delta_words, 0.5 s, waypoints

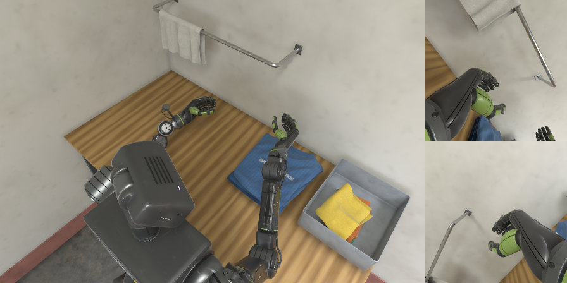R 254 783 776, -28 -16 95, 96 -1 28, 24, tips 15 27 124, 21 66 125, 4 67 125, -12 67 122, -28 69 110. L -2 848 916, 99 -15 -6, -6 0 -100, 45, tips 15 -17 124, 21 -77 125, 4 -77 125, -12 -78 121, -28 -79 109. Base. Camera 1924, 0 76 65, 100 0 0

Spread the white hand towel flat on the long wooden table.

R left 3 away 3 tipaway 0 open 1t500500500i500500500m500500500r500500500l500500500 L left 3 down 2 away 3 tipaway 0 open 1t500500500i500500500m500500500r500500500l500500500 B502598501
